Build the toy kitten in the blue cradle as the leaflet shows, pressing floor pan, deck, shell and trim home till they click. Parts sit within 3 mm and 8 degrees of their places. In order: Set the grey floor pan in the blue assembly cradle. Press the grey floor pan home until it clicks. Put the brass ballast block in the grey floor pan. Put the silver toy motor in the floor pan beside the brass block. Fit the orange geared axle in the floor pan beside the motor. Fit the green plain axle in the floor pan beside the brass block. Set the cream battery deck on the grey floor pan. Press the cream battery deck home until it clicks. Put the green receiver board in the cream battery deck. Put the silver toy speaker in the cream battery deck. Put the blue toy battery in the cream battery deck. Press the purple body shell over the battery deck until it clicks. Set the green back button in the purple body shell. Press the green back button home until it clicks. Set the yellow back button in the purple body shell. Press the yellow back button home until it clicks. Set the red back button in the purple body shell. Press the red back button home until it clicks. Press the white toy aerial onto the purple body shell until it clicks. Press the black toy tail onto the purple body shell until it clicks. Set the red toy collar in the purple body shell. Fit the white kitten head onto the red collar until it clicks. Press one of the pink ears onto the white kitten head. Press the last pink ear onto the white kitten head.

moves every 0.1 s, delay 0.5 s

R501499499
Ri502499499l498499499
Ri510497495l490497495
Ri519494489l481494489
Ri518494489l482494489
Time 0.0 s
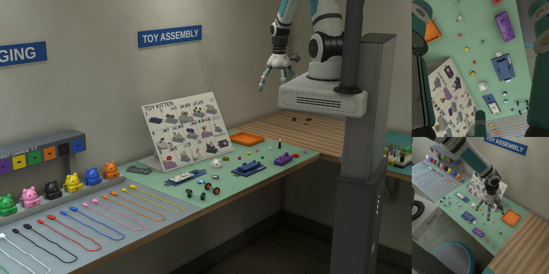C518 R581626815500600500453500412158t500410647i585472647m553573647r447573647l415472647e598490747

Ri516495489l484495489
Ri512496491l488496491
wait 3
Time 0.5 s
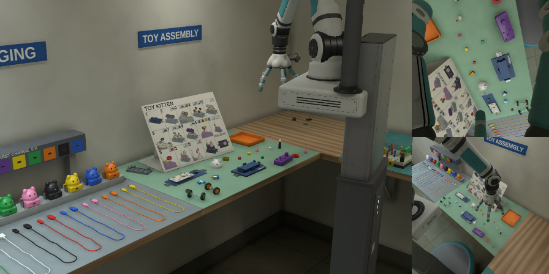C518 R581626815500600500453500412158t500410647i598468640m553573647r447573647l402468640e598490747

B501503500
B505511500
B510522500
R497499497 B514532500
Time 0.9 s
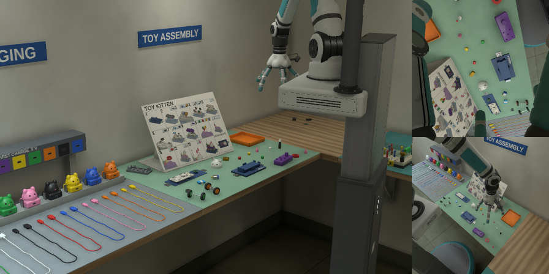C518 R581626815500600500453500412158t500410647i612463629m553573647r447573647l388463629e598490747

B518541500
B522549500
B524555500
B525559500
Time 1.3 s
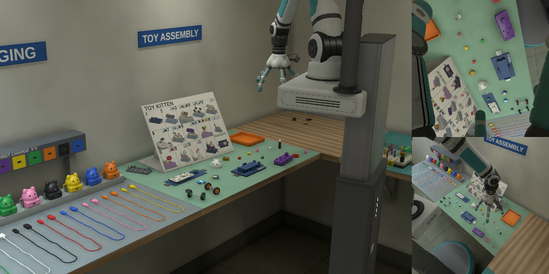C518 R579626814500600500453500412158t500410647i613463629m553573647r447573647l387463629e597490746

B526560500
B526560500
B525557500
B523553500
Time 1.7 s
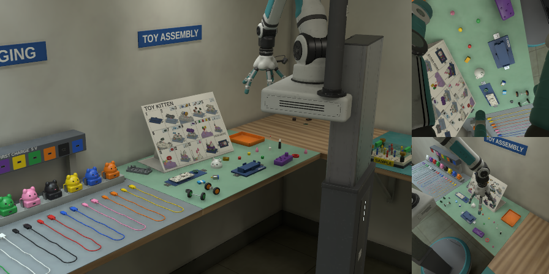C518 R562626801500600500453500412158t500410647i613463629m553573647r447573647l387463629e582489734

B521547500
B517539500
B513530500
B509519500
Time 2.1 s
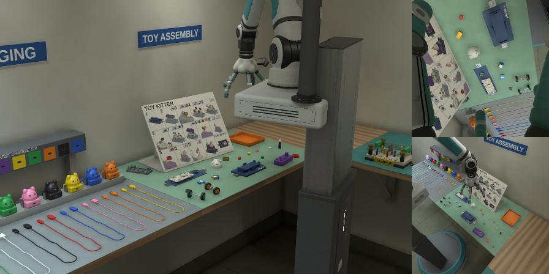C518 R539626783500600500453500412158t500410647i613463629m553573647r447573647l387463629e560490717

B504509500
hold
hold
hold
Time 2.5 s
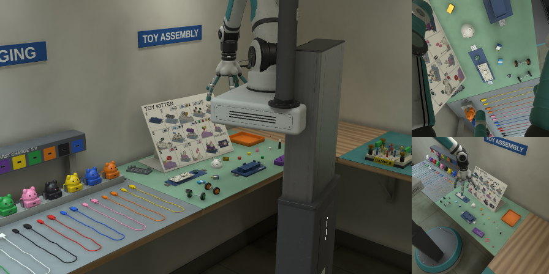C518 R522626770501600500453500412158t500410647i613463629m553573647r447573647l387463629e542490703

hold
hold
hold
hold
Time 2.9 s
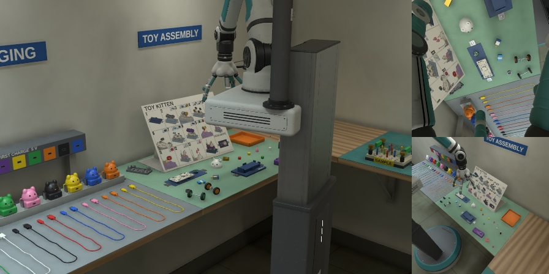C518 R520626768500600500453500412158t500410647i613463629m553573647r447573647l387463629e537490700

hold
R497495500500504500500t500503500m498498500r502498500
R491493500500509500500t500506500m496495500r504495500
R479500500500520500500t500509500m495493500r505493500
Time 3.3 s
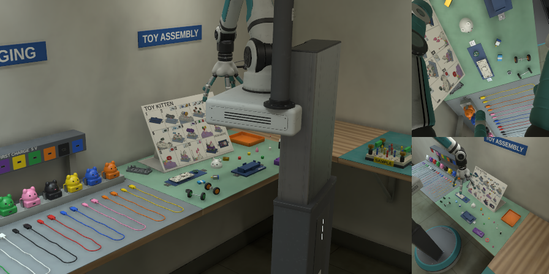C518 R520626768500600500453500412158t500410647i613463629m553573647r447573647l387463629e537490700

R468509500500530500500t500510500m494492500r506492500
R460513499500536500500t500509500m494492500r506492500
R457512497500538500500t500507500m494491500r506491500
R455511496500539501500t500506500m494491500r506491500
R453510495500539501500t500505500m494491500r506491500
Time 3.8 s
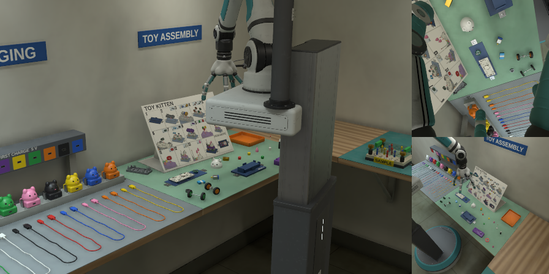C518 R518625768500600500447500415157t500413647i613463629m551570647r449570647l387463629e537489699

R451511494500539500500t500506500m494491500r506491500
R450512494500539500500t500507500m494491500r506491500
R449514493501539501500t500508500m493491500r507491500
R448515493501539501500t500508500m493491500r507491500
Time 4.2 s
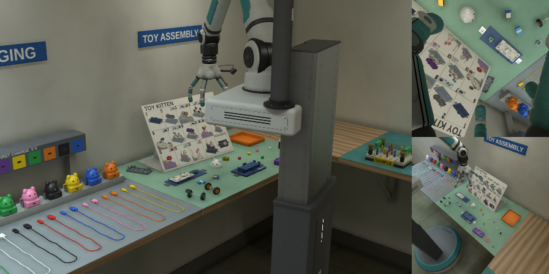C518 R501629768501600500413501451133t500425647i613463629m543560647r457560647l387463629e529493703

R449516492500539501500t500508500m493491500r507491500
R452517492500540501500t500508500m493491500r507491500
R455519491500540501500t500508500m493490500r507490500
R458520490500539501500t500509500m493490500r507490500
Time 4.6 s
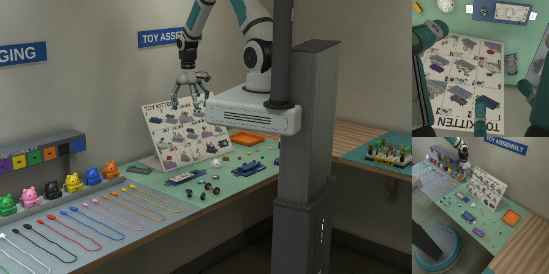C518 R480635766501600500400501508111t500432647i613463629m536549647r464549647l387463629e518499706

R460522490500539501500t500510500m497495500r503495500
R462523490500539501500t500511500m497495500r503496500
R465524490500539500500t500511500
R467526491500539500500t500505499m499499499r501498499
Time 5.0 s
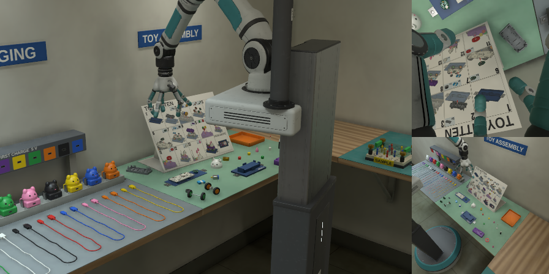C518 R457642764501600500422501562087t500442647i613463629m528539647r472539647l387463629e505508709

R468532493501539501500t500504498i499500501m497496498r503496498l501500501
R472539495501537501500t500502500i500501500m499500500r501499500l500501500
R485548502500527501500t500500501i500500499l500500499
R499554510500516501500t500503499i499500500m498498499r502498499l501500500
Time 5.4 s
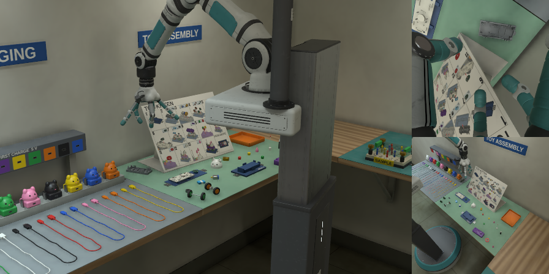C518 R439652760500600500469500595065t500454647i613463629m523531647r477531647l387463629e493519710

R509552514t500509497i498500502m496494497r505494497l502501502
R512545513t500501500i503499497m501501500r499501500l497499497
R509533508m501501501r499502501
R505521503501499501500t500498502m503504502r497504502l496499496
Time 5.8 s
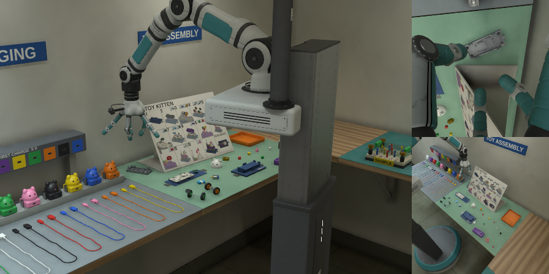C518 R425667757501600500526500597055t500461646i612463630m520527646r480527646l388463630e483535710

R502509501l496499496
Rl497499498
hold
Rl496499496
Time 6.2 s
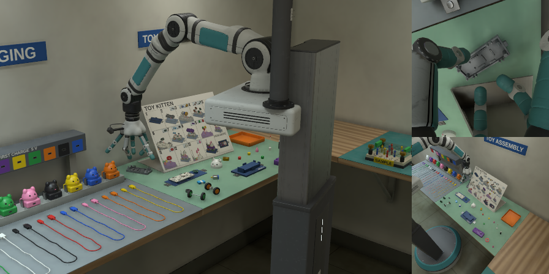C518 R426689762501600499540500592047t500467645i609464633m518525645r482525645l392465634e481553716

Rl498499498
hold
hold
R501498499
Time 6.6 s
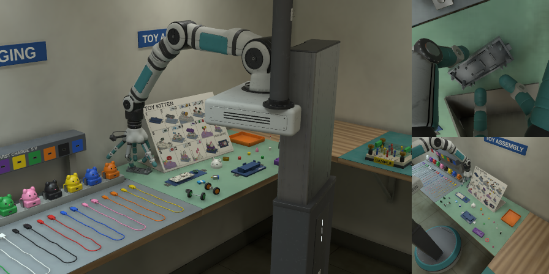C518 R427695763500600500539500592054t500465647i612463629m521528647r480528647l391465632e481558717

hold
hold
hold
R503502504
R505507507499499499500
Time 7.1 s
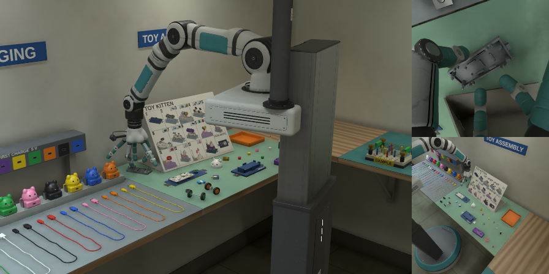C518 R427695763500600500539500592055t500465647i612463629m521529647r480528647l387463629e481558716

R504514507
R503519504
R502518502
R501513501
R501506500
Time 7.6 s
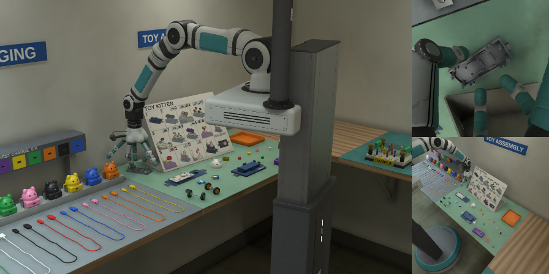C518 R427695763500600500539500592055t500465647i612463629m521529647r480528647l387463629e481558717

hold
hold
Rt500502500m499499500r501498500
Rt500505500m497496500r503496500
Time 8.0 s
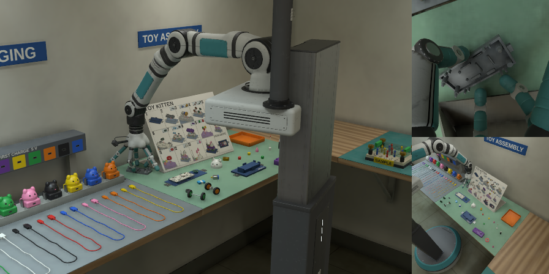C518 R428702765501600499538500592055t500465647i612463629m521529647r480528647l388463629e482566718

Rt500505500
Rt500505500m497496500r503496500
Rt500501500m497496500r500499500
Rt500502499m499498499r501498499
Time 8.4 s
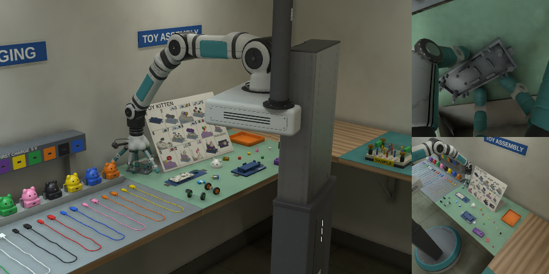C518 R428704765501600500538500593054t500465647i612463629m521528646r480528647l388463629e482568718

Rt500506498i498501502m497496498r503495498l502501502
Rt500510496i494502505m496494497r505493497l505502505
Rt500510496m495493497r505493497l506502505
Ri494502505r505492497l506502505
Ri494502505l506502505
Ri494502505l506502505
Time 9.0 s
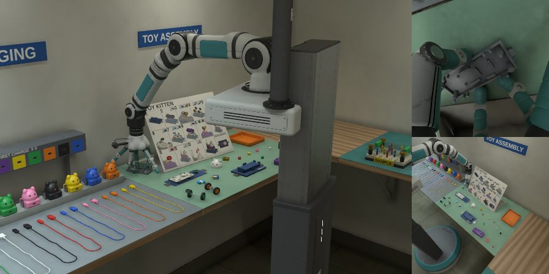C518 R428704765501600500538500592048t500468647i612463629m519526647r481526647l388463629e482568718

Ri494502504r504492497l506502505
Ri494502504l504501503
Ri493502504
R501498499i493502504
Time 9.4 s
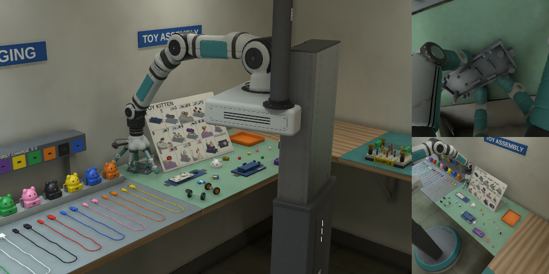C518 R428704765501600500538500592046t500470647i607465634m518526646r483526647l393466635e482568718

R501492499i493502504
R500484497500501501500i494502503
R498474486500507501500
R499467474500513500500
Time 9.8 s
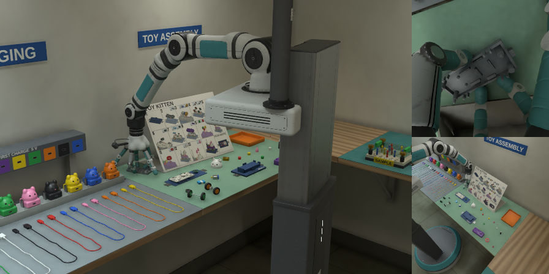C518 R428704765501600500538500592046t500470647i600468639m518526646r483525647l399467640e482568718

R514467469500518500500
R533471470500521500500
R548475476500520500500
R555479482500518499500
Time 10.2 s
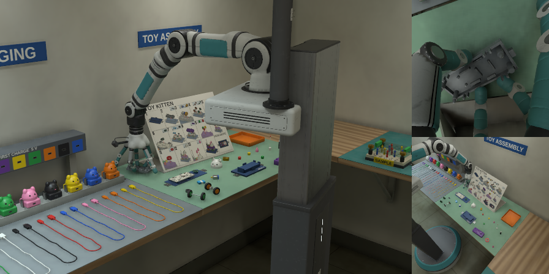C518 R428701765500600499539500592046t500470647i592470644m518526646r483525647l400467640e482564718

R559482488499518499500i499500500m497493498r503492497
R561484491499518499500
R562487496500519499500
R562491500500520500500
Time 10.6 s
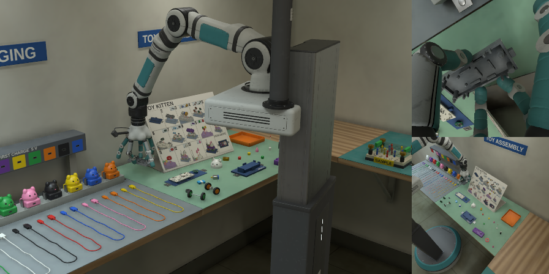C518 R434688753500600500560500580045t500470647i590471645m518526646r483525647l400467640e482543713

R562495506500521500500
R561499512500523499500
R559504519499524499500
R557508524499525499500
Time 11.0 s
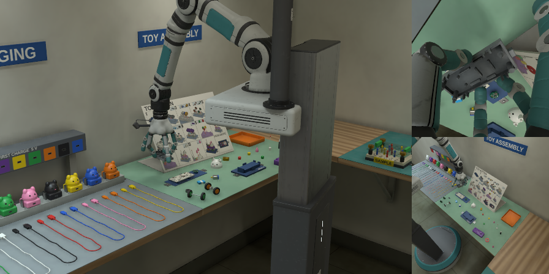C518 R458680746500600500580500560046t500470647i589471645m518526646r482525647l400467640e492526714

R557510524500526499500
R557510522501526500500
R558511518501526500500
R559511516500526499500
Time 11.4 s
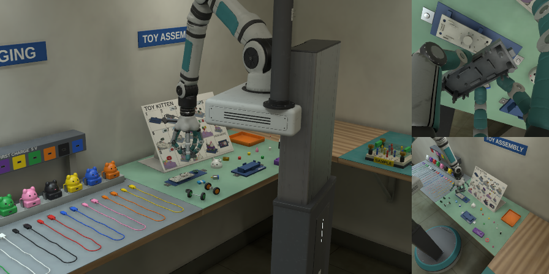C518 R485677748500600500595500532045t500470647i589471645m518526647r482525647l400467640e505519720

R559511515500527499500m498492497r503492497
R558511515500528499500
R552512514501527499500
R543514513501525499500
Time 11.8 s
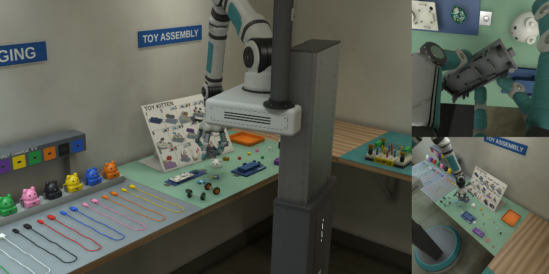C518 R510682758499600500600501493045t500470647i589471645m518526647r482525647l400467640e521521730

R526515509500517500500
R511515503500507500500
R502509500
hold
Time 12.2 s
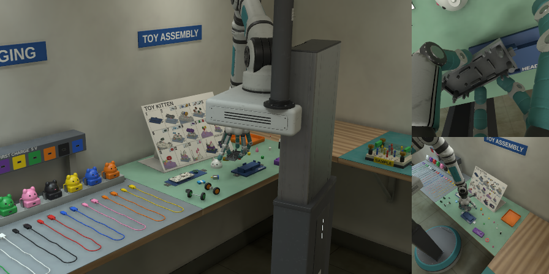C518 R535687764500600499589500454045t500470647i589471645m518525646r482525647l400467640e539526737

hold
R500499499
hold
hold
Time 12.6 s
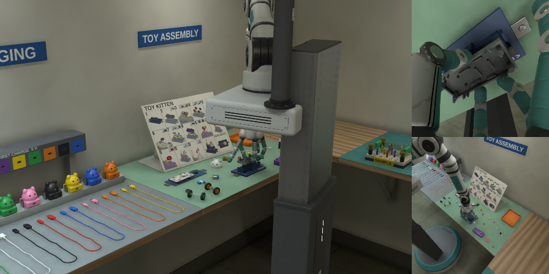C518 R548693768499600499574500432045t500470647i589471645m518525646r482525646l400467640e548533740

hold
R499499498
hold
hold
hold
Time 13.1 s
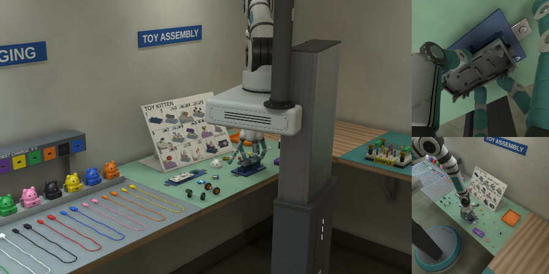C518 R548694769500600500574500433045t500470647i589471645m518525646r482525646l400467640e548534741

R501500499
R502502499
R502505499
R501506499
R500504499
Rt500510496m497494498r502491497
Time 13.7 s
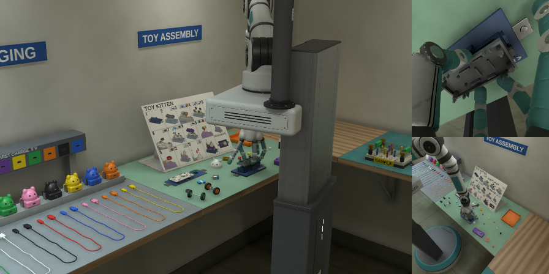C518 R548694768500600500574500433045t500470647i589471645m518525646r482525646l400467640e548533741

hold
hold
Rt500505498m499496499r501496499
Rt500499500m500499500r501500500
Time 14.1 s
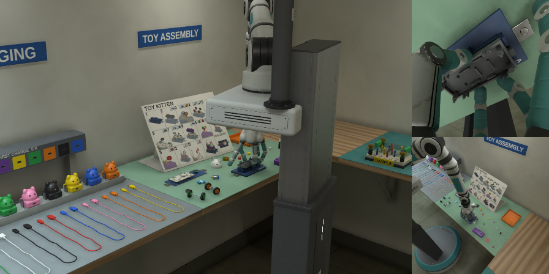C518 R548697768500600500574500433045t500470647i589471645m518525646r482525646l400467640e548535742

Rm501500500r500501500
Rm501501500
Rt500500499r499501500
Rt500499500i502500499m501501500r499501500l499500499
Rt500496500m502503500r497503500
Ri503499499
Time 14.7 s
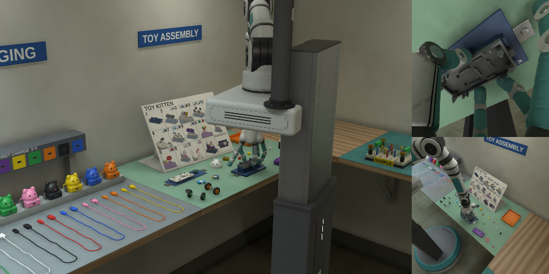C518 R548697768500600500574500433047t500468647i589471645m518525647r482525647l400467640e548536742

Rt500498500i512496493m501502500l495498497
Ri515495491l489496491
R500497499i515495490l491497493
R500493499i512496491l492498494
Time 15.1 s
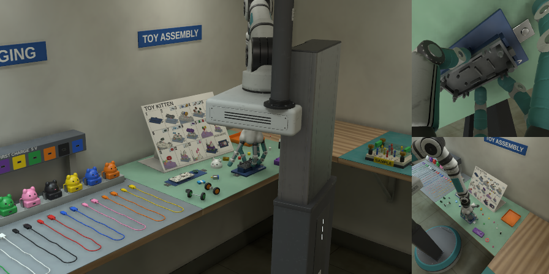C518 R548697768500600500574500433049t500467647i589471645m519527647r481526647l400467640e548536742

R500489499l493498494
R500487498i505498496
R500489499
Rl498499498
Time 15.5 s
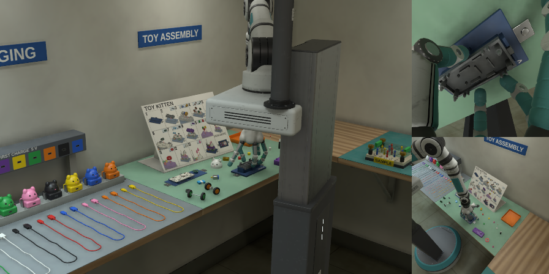C518 R548697768500600500574500433056t500464647i599468639m521529647r479529647l398467639e548536742

hold
hold
Rt500504502m498498501r502498501
Rt500504502
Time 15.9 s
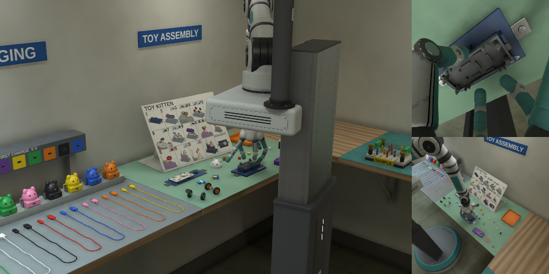C518 R548693768500600500574500433056t500464647i611464630m521529647r479529647l389464631e548532740

Rt500504501m499498501
Rt500504501m499497501r502498501
Rt500504501m499497501r502498501
Rt500504501r502498501
Rt500504501m498498501r501497501
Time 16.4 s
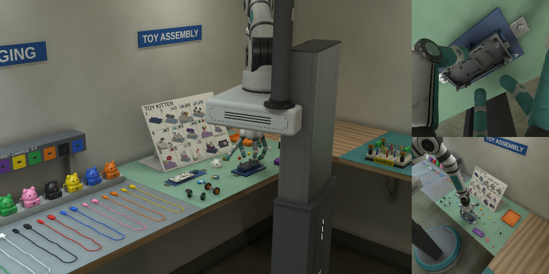C518 R548692768500600500574500433055t500465647i612463630m521529647r479529647l387463629e548531740

Rt500504500m498498500r501497500
Rt500504500m498498500r501497500
Rt500504500m498498500r502498500
Rt500504500m498498500r502498500
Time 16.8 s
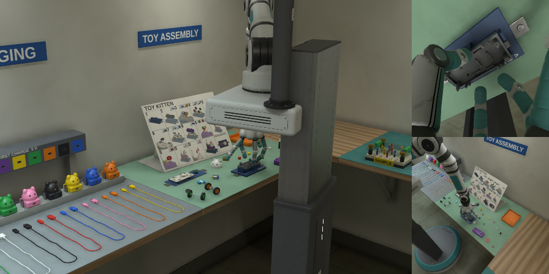C518 R548692768500600500574500433047t500470649i612463630m519526648r481527649l387463629e548531740

Rt500504500m498498500r502498500
Rt500504500m498498500r502498500
Rt500505500m498497500r502498500
R500500498t500506499r502498500
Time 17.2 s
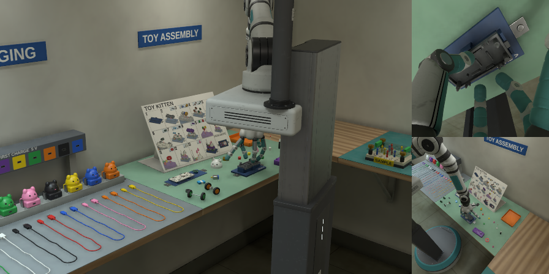C518 R548692768500600500574500433040t500475650i612463630m517524649r482524649l387463629e548531740

R499501498t500507498m499497500r502497500
R499501498t500508497m498497500
R498501498t500506498r502497500
R498502498m498498500
